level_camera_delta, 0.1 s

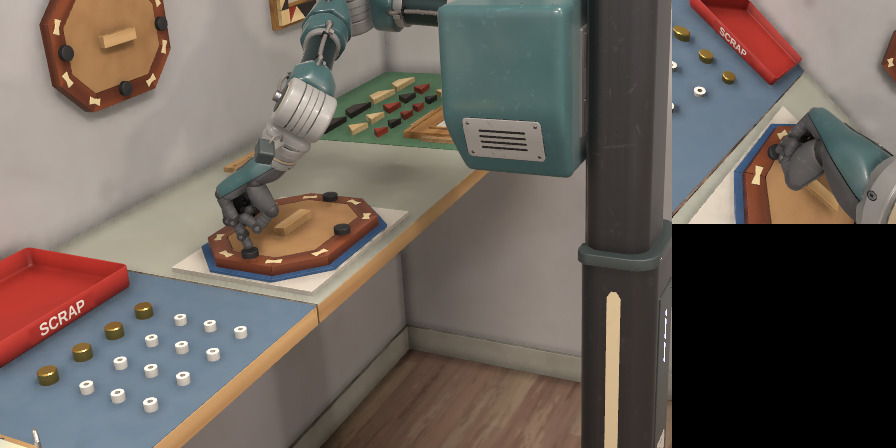R -179 524 1258, 0 100 0, -94 0 34, 0, tips 21 44 80, 17 47 124, 6 44 74, -10 40 66, -22 39 60. Base. Camera 577, -4 38 93, 100 9 0

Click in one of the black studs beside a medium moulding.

R500508500500500500500t500500500i500501500m500500500r500500500l499500501 B500500500
